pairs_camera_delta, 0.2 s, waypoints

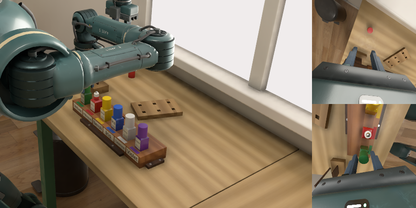R -216 -55 1308, -8 87 49, -48 39 -78, 38. L -124 -237 1496, -7 87 49, 78 36 -51, 40. Base. Camera 699, 7 -87 -49

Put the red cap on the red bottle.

R: position x=+2 y=-13 z=-8 | L: position x=+5 y=+11 z=+10 rotation rx=+0.1 ry=-0.9 rz=-0.5 grip=+4 | base forward=+0 left=+0 turn_left=+0.0
